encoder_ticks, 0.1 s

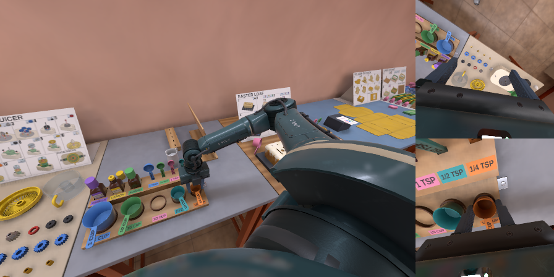R joints 81 54 -108 112 -104 69 82, 389 -230 44, -2 1 -100, -35 -94 0, 44. L joints 127 60 -101 96 -69 110 -142, 420 332 401, -1 0 -100, 0 100 0, 110. Torso joints 488. Base. Head -40 38. Camera 96 -55 569, 61 -50 -61, -64 -77 0
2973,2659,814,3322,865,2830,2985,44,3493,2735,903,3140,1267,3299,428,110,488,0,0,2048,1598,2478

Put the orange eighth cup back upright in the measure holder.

2973,2659,814,3322,865,2830,2985,55,3493,2735,903,3140,1267,3299,428,110,488,0,0,2048,1599,2478
